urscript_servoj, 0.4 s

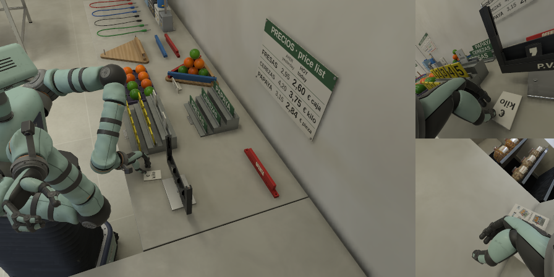R joints 84 18 23 127 83 112 -140, 424 -442 467, 87 -48 11, -48 -87 -5, 24, tips 13 21 104, 18 57 105, 3 58 105. L joints 122 20 -107 104 -142 120 -39, 484 25 19, 40 0 -91, -33 -93 -14, 14, tips 13 -27 104, 18 -54 105, 3 -54 105. Torso joints 185. Base. Camera 673 -721 922, 4 71 -70, 100 -1 5
servoj([1.4596, 0.3096, 0.4075, 2.2215, 1.4451, 1.9493, -2.4460]) # right
rq_move(180) # right
set_thumb([0.013, 0.021, 0.104]) # right
set_index([0.018, 0.057, 0.105]) # right
set_middle([0.003, 0.058, 0.105]) # right
servoj([2.1255, 0.3566, -1.8733, 1.8119, -2.4809, 2.0995, -0.6720]) # left
rq_move(210) # left
set_thumb([0.013, -0.027, 0.104]) # left
set_index([0.018, -0.054, 0.105]) # left
set_middle([0.003, -0.054, 0.105]) # left
set_torso([0.185])
set_base([0.000, 0.000, 0.0000])

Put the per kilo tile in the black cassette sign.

servoj([1.4571, 0.3094, 0.4072, 2.2211, 1.4462, 1.9489, -2.4436]) # right
rq_move(179) # right
set_thumb([0.013, 0.021, 0.105]) # right
set_index([0.018, 0.058, 0.106]) # right
set_middle([0.004, 0.058, 0.106]) # right
servoj([2.1249, 0.3002, -1.8392, 1.8269, -2.4821, 2.1638, -0.6502]) # left
rq_move(181) # left
set_thumb([0.008, -0.018, 0.105]) # left
set_middle([0.003, -0.054, 0.106]) # left
set_base([0.000, 0.000, -0.0002])
